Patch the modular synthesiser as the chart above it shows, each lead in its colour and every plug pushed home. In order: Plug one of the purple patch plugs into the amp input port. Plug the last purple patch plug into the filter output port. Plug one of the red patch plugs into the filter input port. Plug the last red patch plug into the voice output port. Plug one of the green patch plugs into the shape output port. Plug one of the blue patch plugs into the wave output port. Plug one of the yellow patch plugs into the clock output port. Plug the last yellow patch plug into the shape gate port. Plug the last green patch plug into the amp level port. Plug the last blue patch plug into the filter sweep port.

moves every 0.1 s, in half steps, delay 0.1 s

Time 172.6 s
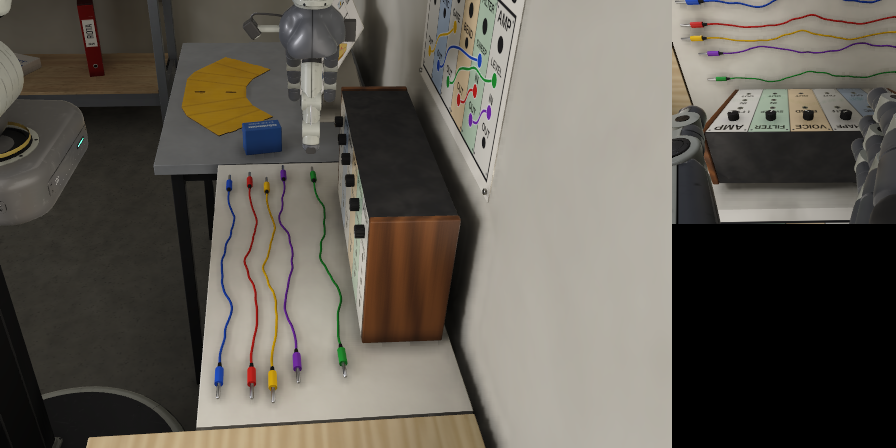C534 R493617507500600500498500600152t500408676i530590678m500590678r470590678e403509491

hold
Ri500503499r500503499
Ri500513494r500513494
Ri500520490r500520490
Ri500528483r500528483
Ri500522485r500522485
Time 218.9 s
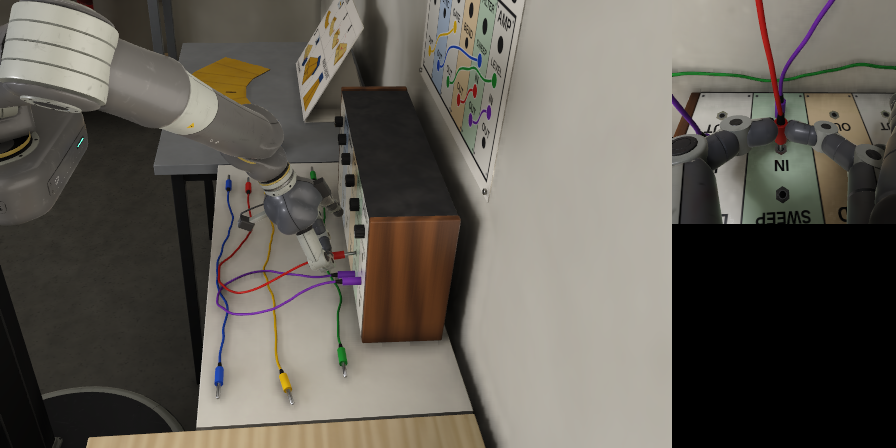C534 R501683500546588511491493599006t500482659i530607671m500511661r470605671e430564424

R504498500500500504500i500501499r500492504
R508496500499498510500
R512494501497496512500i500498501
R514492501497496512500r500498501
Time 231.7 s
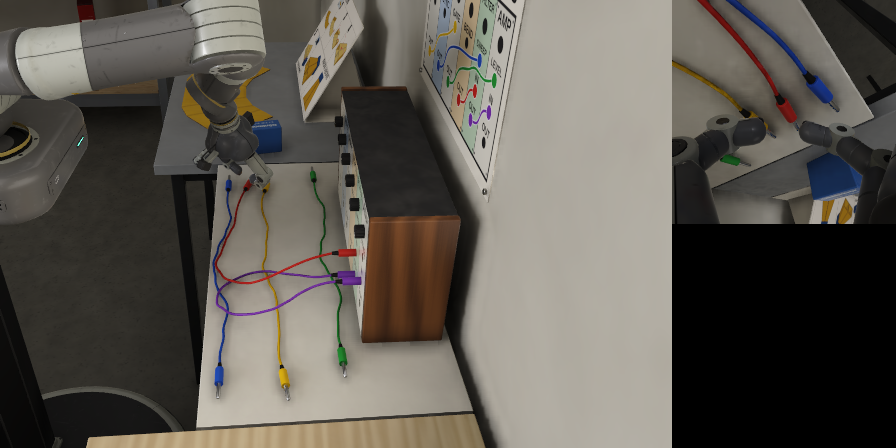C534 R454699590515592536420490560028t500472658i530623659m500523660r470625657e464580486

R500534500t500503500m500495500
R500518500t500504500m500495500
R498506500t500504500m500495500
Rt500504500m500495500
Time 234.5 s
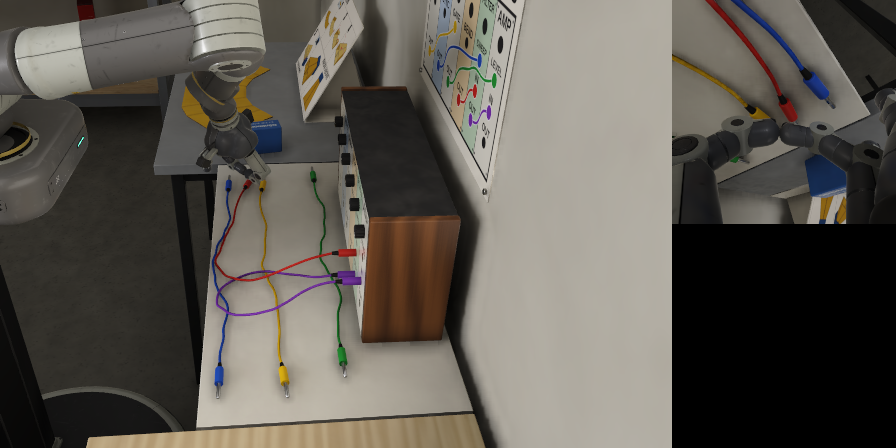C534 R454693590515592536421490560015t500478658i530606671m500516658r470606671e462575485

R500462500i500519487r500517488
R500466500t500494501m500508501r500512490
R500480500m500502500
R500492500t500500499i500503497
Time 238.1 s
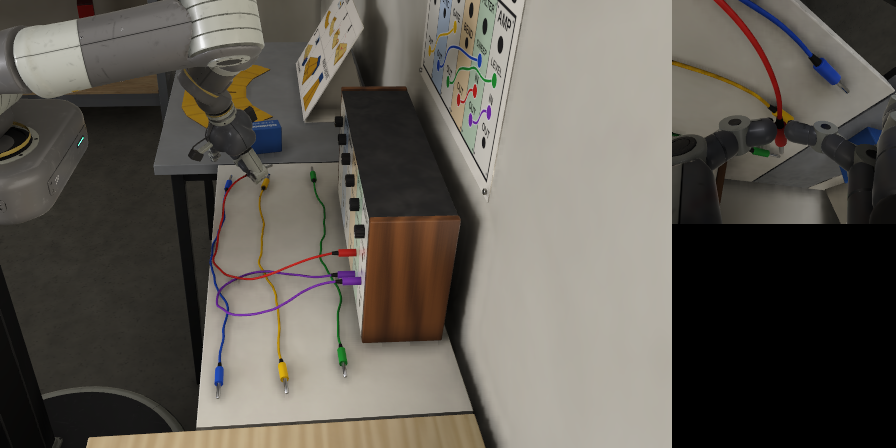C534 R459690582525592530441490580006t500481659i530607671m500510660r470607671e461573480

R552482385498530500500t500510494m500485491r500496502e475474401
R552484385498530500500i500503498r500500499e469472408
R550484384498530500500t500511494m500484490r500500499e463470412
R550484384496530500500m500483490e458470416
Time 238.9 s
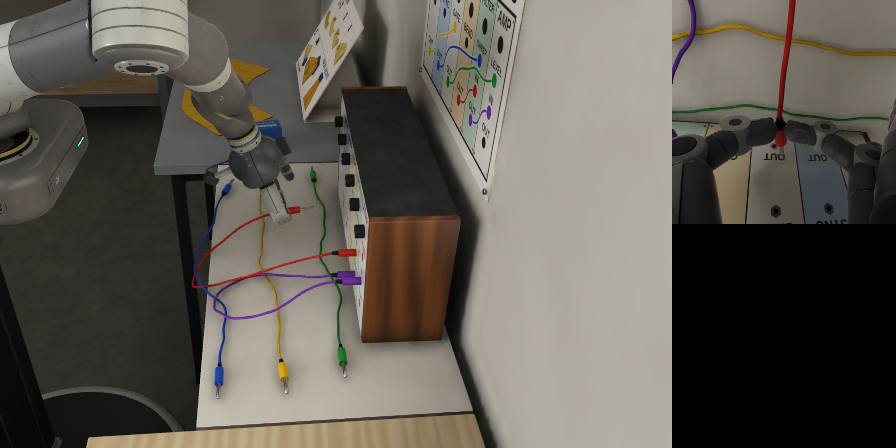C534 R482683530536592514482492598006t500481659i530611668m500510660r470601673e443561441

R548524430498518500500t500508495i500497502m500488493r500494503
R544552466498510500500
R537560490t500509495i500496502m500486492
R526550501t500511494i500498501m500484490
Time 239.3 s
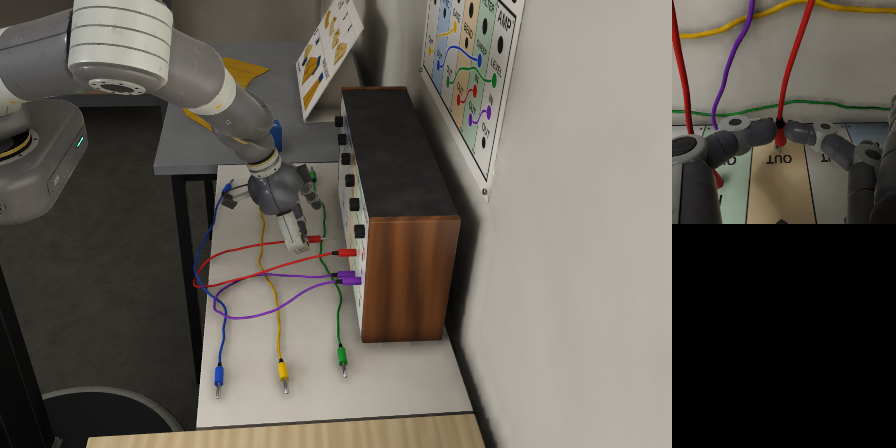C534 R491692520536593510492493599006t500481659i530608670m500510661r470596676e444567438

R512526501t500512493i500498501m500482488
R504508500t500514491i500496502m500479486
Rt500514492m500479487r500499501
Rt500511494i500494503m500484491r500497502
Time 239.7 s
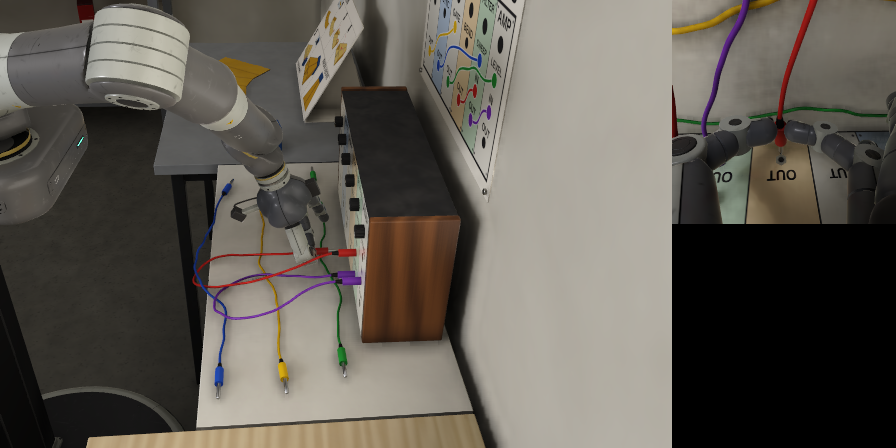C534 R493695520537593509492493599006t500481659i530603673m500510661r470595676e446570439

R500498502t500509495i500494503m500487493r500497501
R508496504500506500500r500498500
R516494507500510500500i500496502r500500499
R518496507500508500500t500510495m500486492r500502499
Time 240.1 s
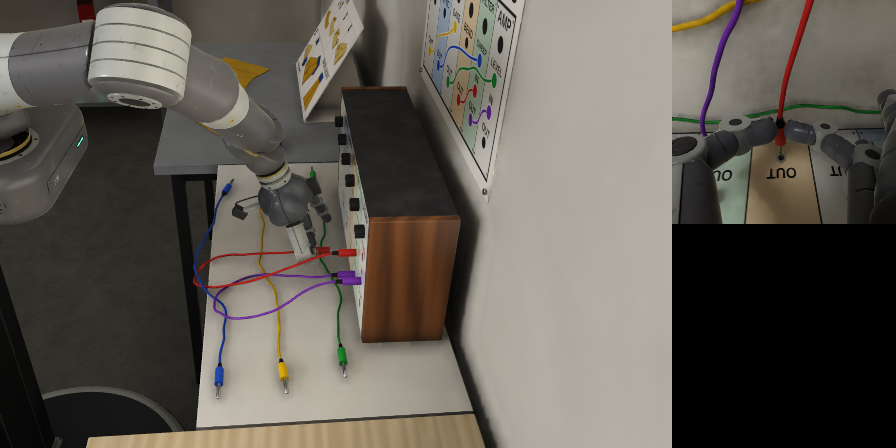C534 R495695521537593508496493600006t500481659i530598675m500510661r470592677e447570440

R516498505t500509495m500487492
R514498501500498500500
R516498501500496500500i500499500e500506496
R518500501500492498500
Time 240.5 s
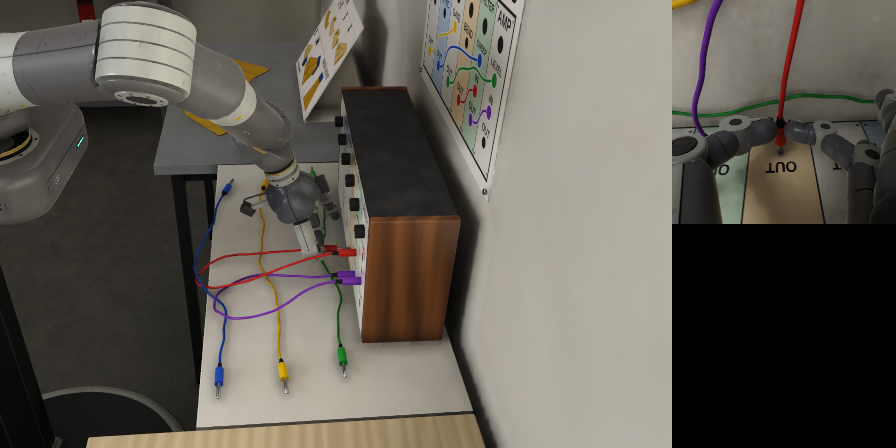C534 R498694521537593508496493600005t500482659i530596676m500510661r470594676e448570441

R518500501500486498500
R514498501t500510495i500499500m500486492
Rt500511494m500483490
R504500502502498500500t500513493m500481488
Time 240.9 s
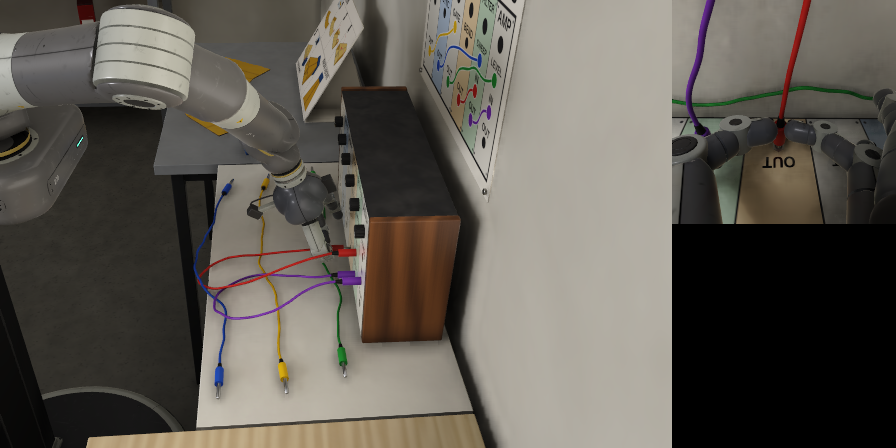C534 R501694521537592510490493599005t500482659i530594676m500510661r470594676e447570440

Rt500514492m500479486
R502500500t500516491m500477484
Rt500516490m500476483r500501500
R500500502t500513492i500507497m500482487r500507497
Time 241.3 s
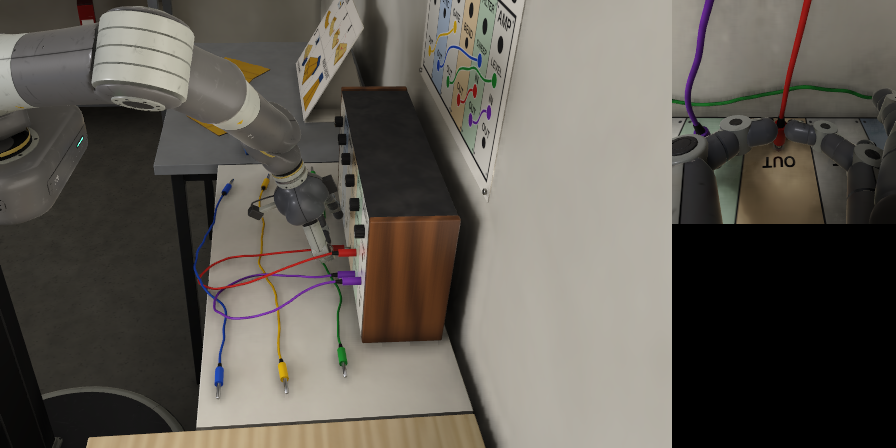C534 R501694521537592511489493599005t500482659i530594676m500511661r470595676e447571440

R498500502t500506496i500520489m500494494r500517491
Rt500500498m500505498r500522487
Rt500499499i500519487m500507499r500517489
R490504497500498500500i500515489m500507499r500515488
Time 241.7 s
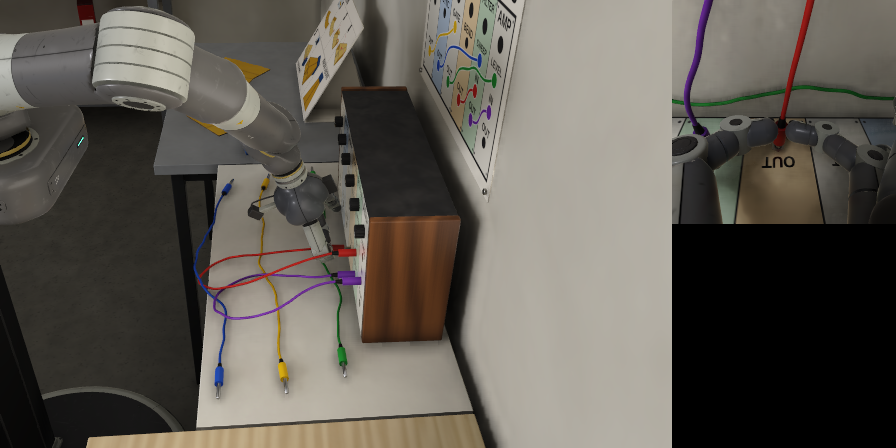C534 R501694521537592511489492599009t500482658i530614666m500514659r470615665e447571440

R484508495500496500500m500504501r500510492
R488506495i500506495m500501500
hold
hold
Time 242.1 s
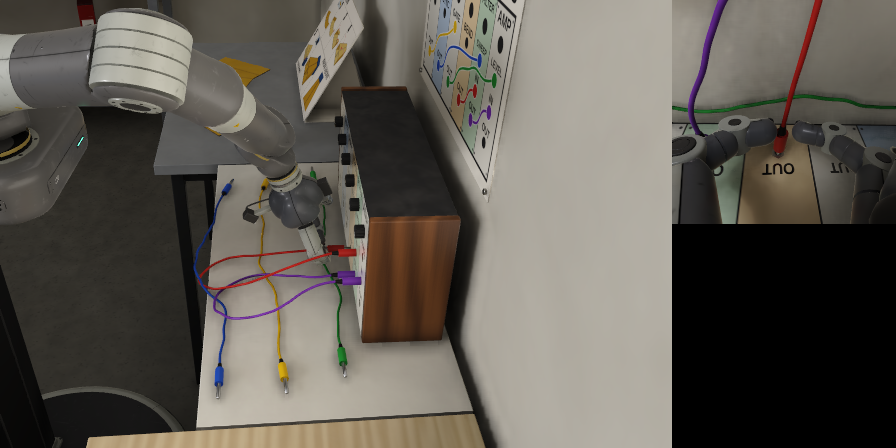C534 R498695521537592512487492599013t500481658i530625657m500518660r470625657e447571439

Rt500504500m500497500
Rt500505500m500495500
Rt500505500
Rt500504500m500495500
Rt500504500m500495500
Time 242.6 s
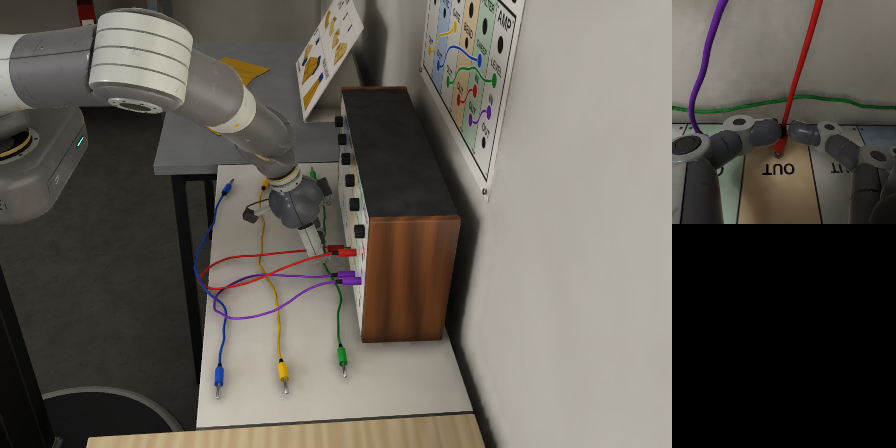C534 R498695521537592512488492599004t500486658i530625657m500513660r470625657e447571439

Rt500499500m500495500
Rt500499500m500499500
R506502500t500505497i500497502m500493496r500498502
R512502501498500500500t500510494i500493506m500486491r500495505
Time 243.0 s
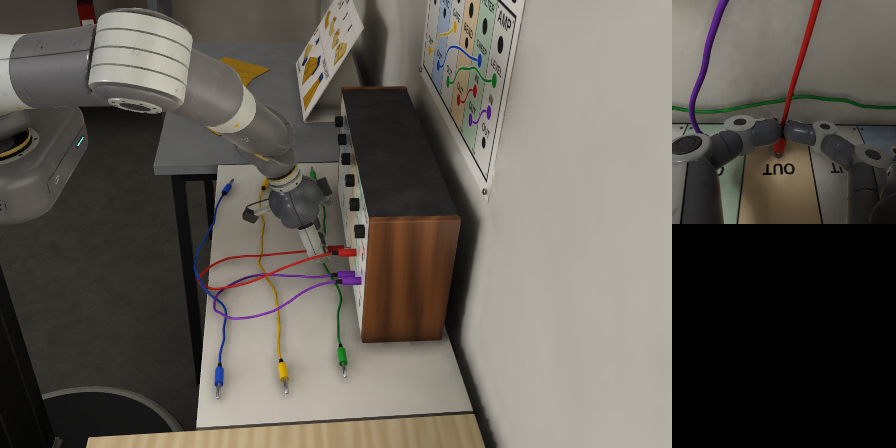C534 R499696521537592512488492599001t500485658i530624657m500510660r470625657e447571439

R516500501t500514492i500493506m500480487r500491508
R524500501i500492506r500491507
R530500502i500492506r500492506
R532502502i500492506r500492506
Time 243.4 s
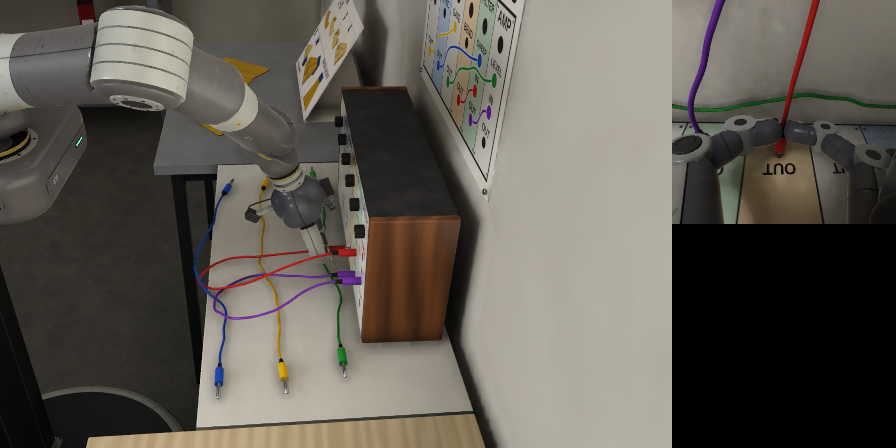C534 R500695520536593511488493599001t500486658i530615665m500510660r470615665e447571440

R528502503i500492505r500492505
Ri500492505r500492505
Ri500492505
Ri500492505r500493504
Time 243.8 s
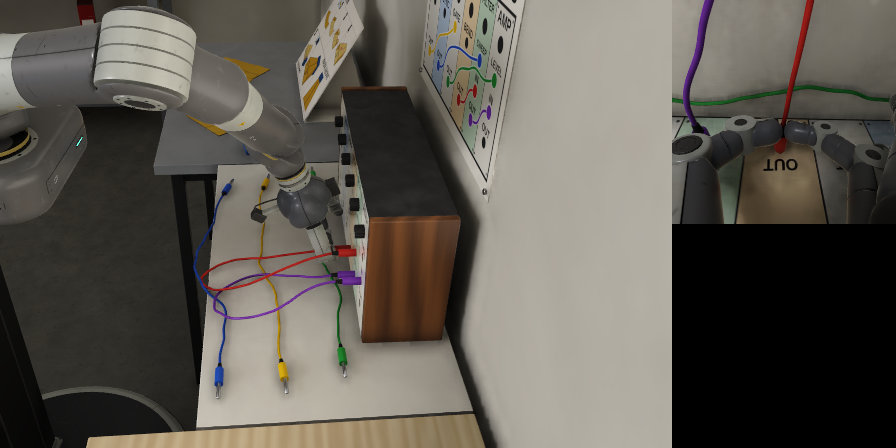C534 R502695521537592511488493599001t500486658i530605671m500510660r470606671e448571441

Ri500492504
hold
Rr500496502
Ri500497501
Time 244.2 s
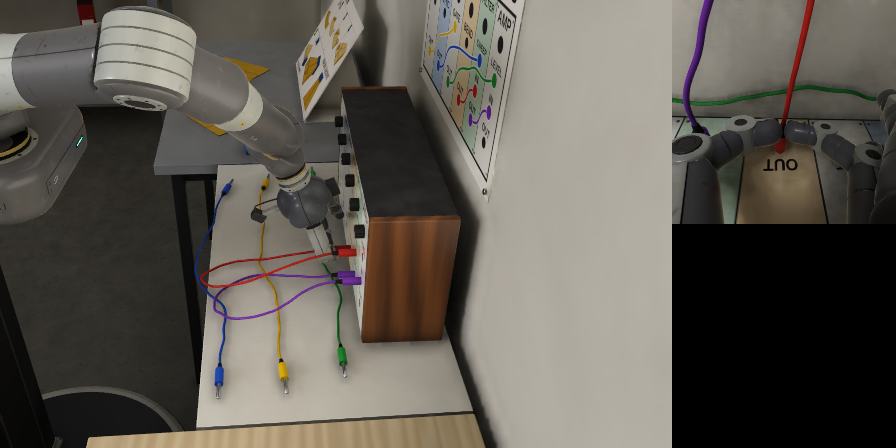C534 R502695521537592511488493599001t500486658i530597675m500510660r470600674e448571441

hold
Rr500498501
Rt500510494m500484491
R508502500t500504498m500494497r500499500
R504502500t500499500i500501500m500501500r500501500
R500500500t500498500m500502500
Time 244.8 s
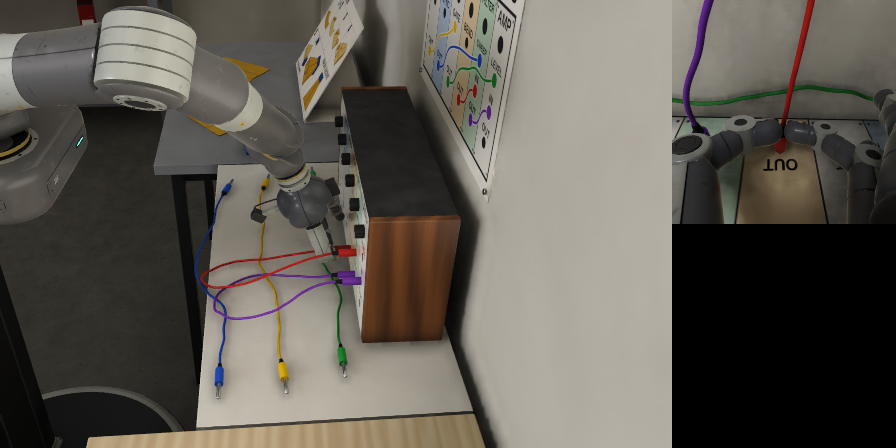C534 R502696521537592511488493599001t500486658i530595676m500510660r470597675e448571441

R494496500t500496500m500504500
R484484499t500495500m500505500
R472468497t500488500i500514492m500512500r500511493e483476489
R464448494t500478501i500517490m500519500r500517489e471458482
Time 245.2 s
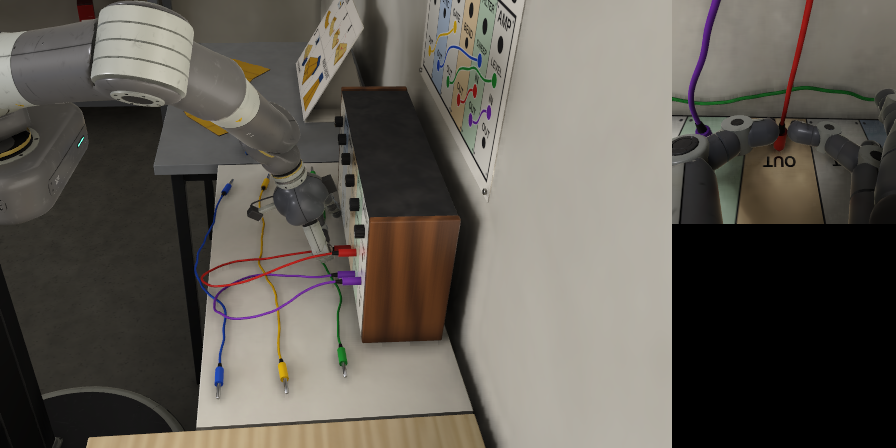C534 R499692520537592511487493599012t500481658i530599675m500516660r470601674e446568439

R464434500500498502500t500475506i500522486m500525510e466444490
R465428520498486508500t500481510i500515489m500519511r500514490e472440505
R466436546497474512500t500490508i500511491r500511491
R472464569497462516500i500506495
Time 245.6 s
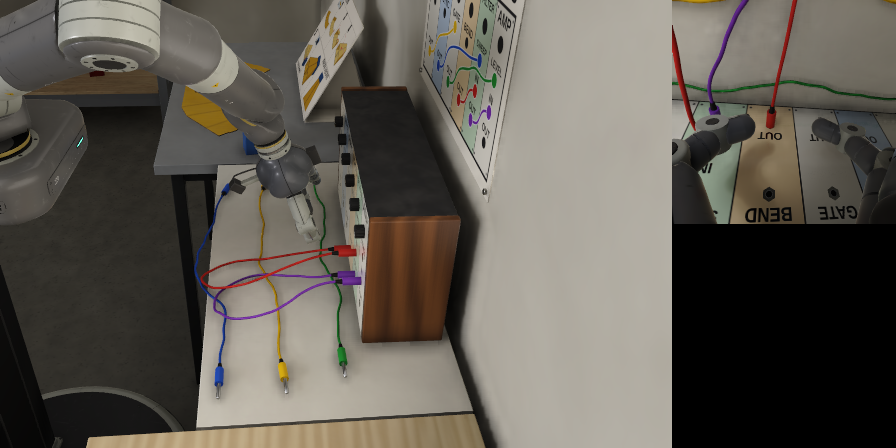C534 R491677525532594514478493597060t500457666i530620660m500541670r470621661e439556440

R480492585497454520500t500500502i500504497r500504496e534512540
R483506591497450522500t500499501r500505496e548534549
R481510589495450522500t500501500e551538561
R479506589493452520500t500501499r500504496e550536571
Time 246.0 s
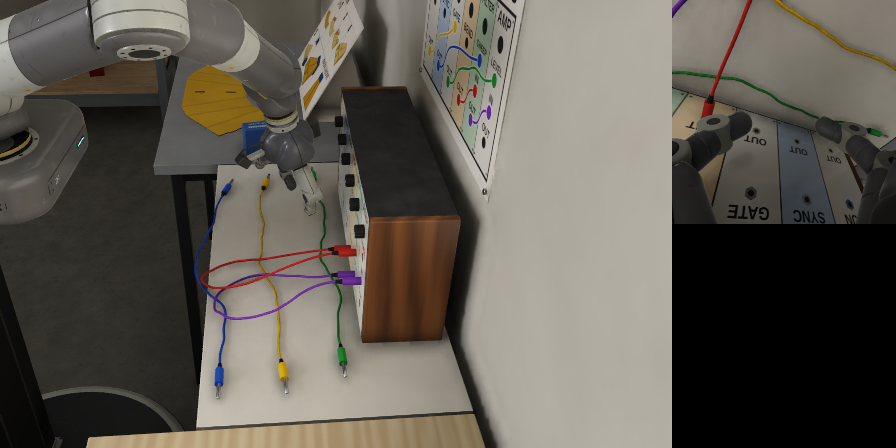C534 R486677544511598518445491583062t500456669i530625657m500541671r470624658e449560451

R479506589491452518500t500501499r500501499e548536581
R481508589489450517500e545534594
R481508589487450515500e541532606
R481506589487452513500e532528616
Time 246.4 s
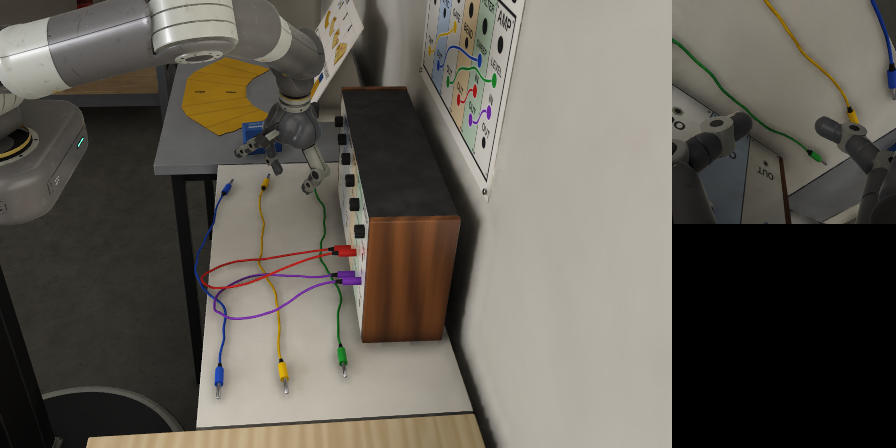C534 R481679564492599510419488557061t500457668i530624657m500541671r470625657e459568471

R481508587485452513500e521526625
R483506587483450511500e511524635
R487506589484450509500e503532640
R503506588484454507500e493542640
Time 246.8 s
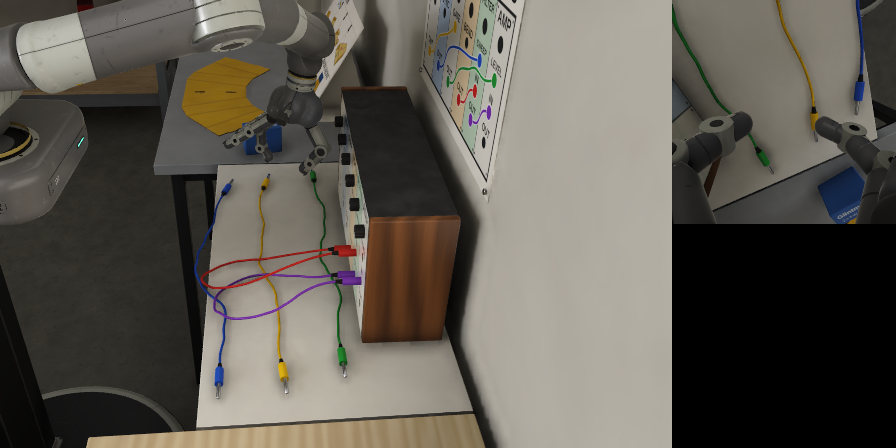C534 R477680583482598493404484525061t500457668i530624657m500541671r470625657e462574501

R518510583482456505500e476542645
R524510573484460503500e465538638
R527510565488466501500e460540622
R527514551490472499500e459544604
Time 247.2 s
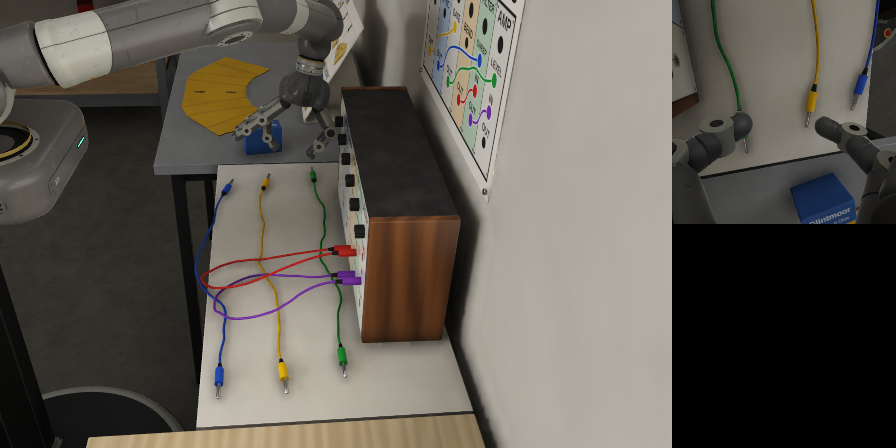C534 R482682599481595476402480497061t500457668i530624657m500541671r470625657e455584531

R523528529494482498500e472544567
R515536511
R512524499
R506506496500500498500
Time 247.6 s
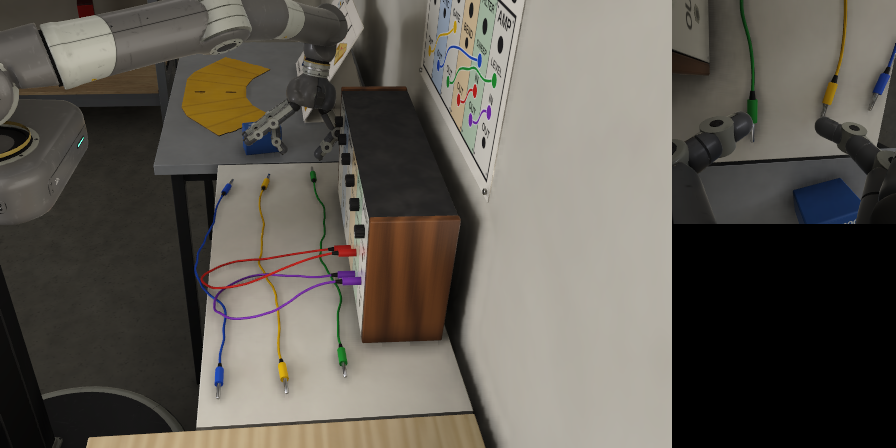C534 R485688603484595472403480489061t500457668i530624657m500541671r470625657e451592540

hold
hold
R502516494500500498500
R503532490
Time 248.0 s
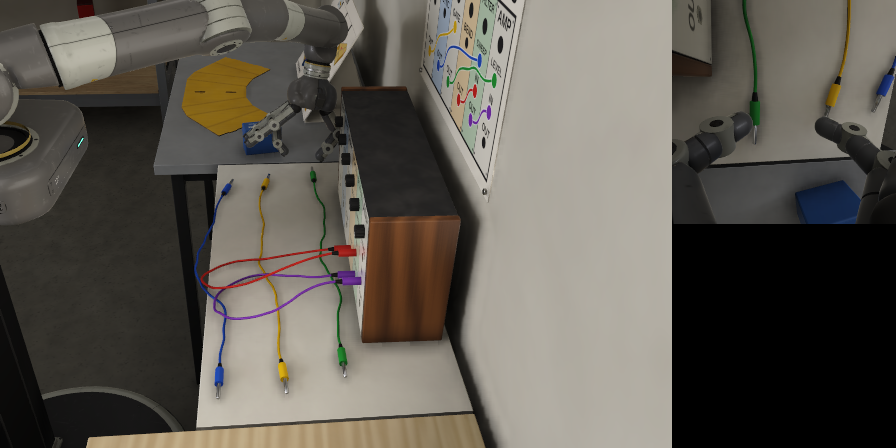C534 R485689603485595472402481489061t500457668i530624657m500541671r470625657e451592540

R500538492
R500536496502498500500
R500534498
R498530498
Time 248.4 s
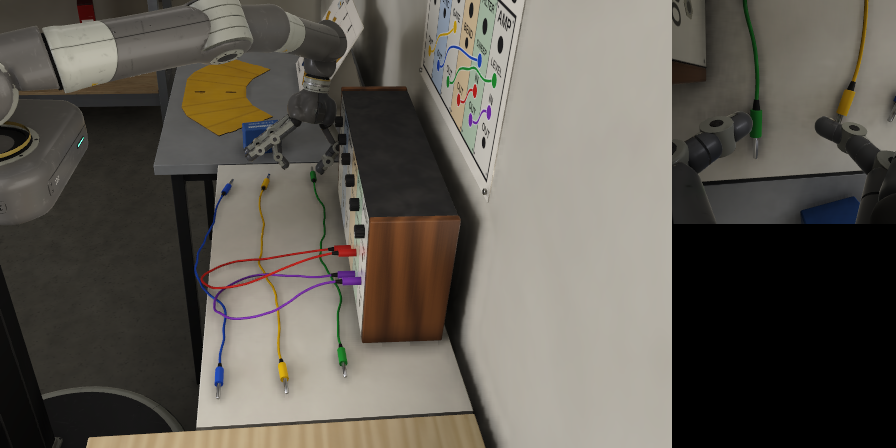C534 R486697602485595472403481488061t500457668i530624657m500541671r470625657e452596540

R483518489506502500500
R467506476514504501500
R468500462524504501500t500499500e552470385
R474498457532506504500e553482365
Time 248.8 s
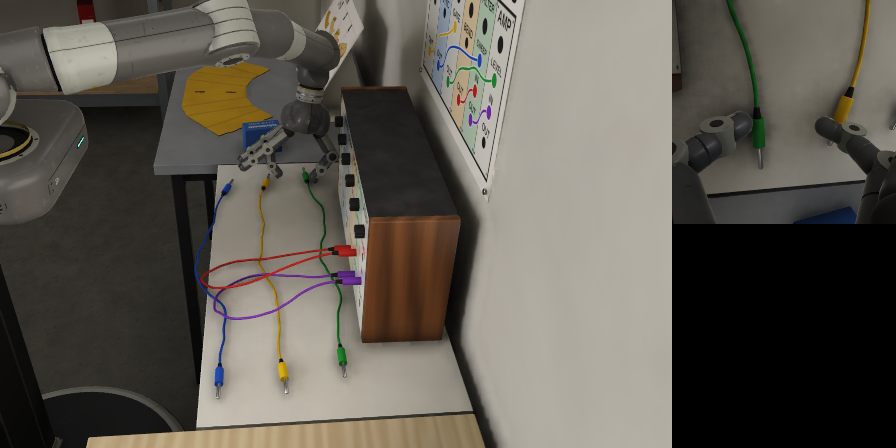C534 R480700597485597482402482489061t500457668i530624657m500541671r470625657e459593526

R478498459534506506500e539484364
R476498463534506506500e529498373
R477498475532506506500
R483498487528504505500
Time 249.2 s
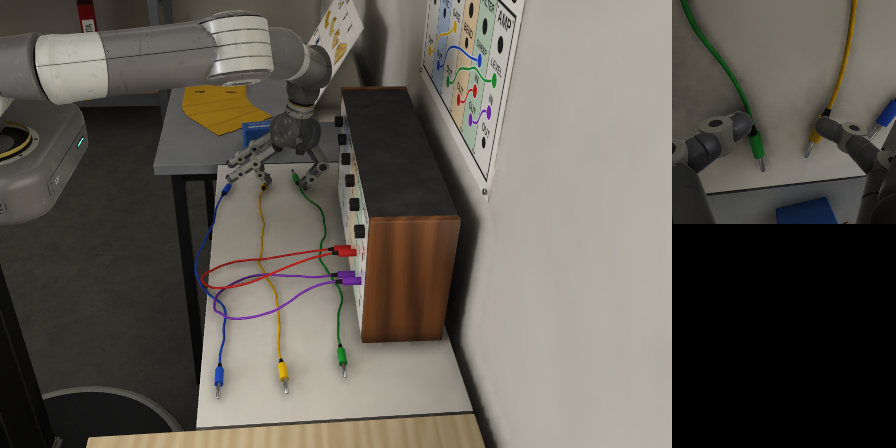C534 R475700590482598507402483489062t500456668i530624657m500541671r470625657e465591499

R488500495516502505500
R496498500506502502500
hold
hold
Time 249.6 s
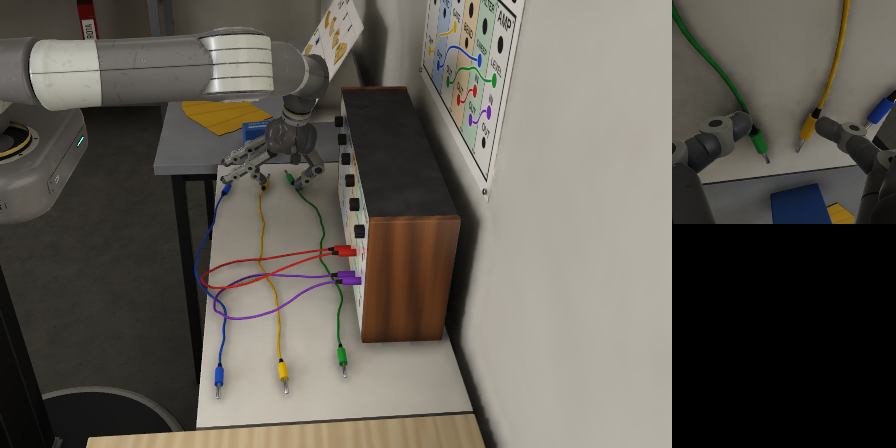C534 R474700590480597514402482489062t500456668i530624657m500541671r470625657e466593492

R500500498
hold
hold
R504474502498500500500t500501499m500499497
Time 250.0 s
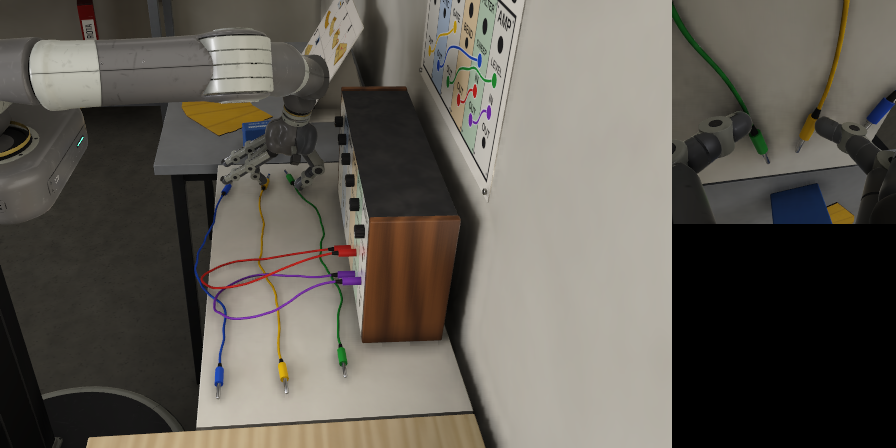C534 R474700590480597514402482489062t500456668i530624657m500541671r470625657e466593492

R512450505498502496500t500505493m500490489
R519454515515508491500t500505492m500496492
R521474521533514488500m500496493e500508430
R519486517533516488500t500502496m500498497e500520430
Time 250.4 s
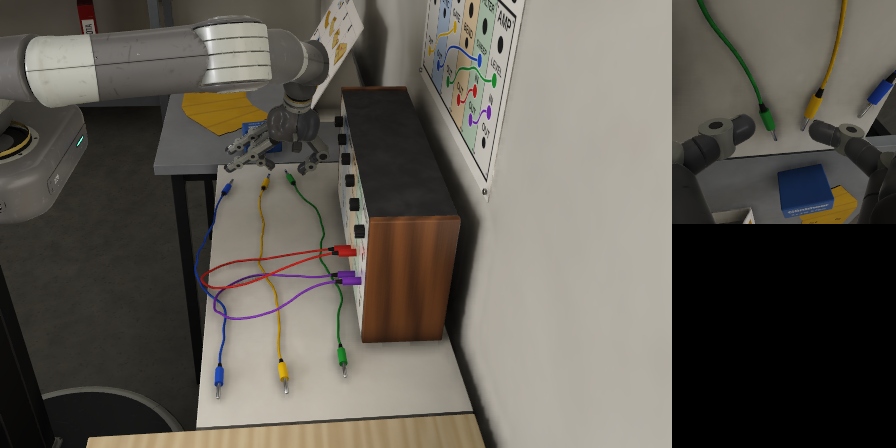C534 R478691593487596526401489493050t500462661i530624657m500535662r470625657e465589486

R513490513524512491500m500497498
R505496510514506495500t500501498
R502502504506502498500t500502499
Rt500503500
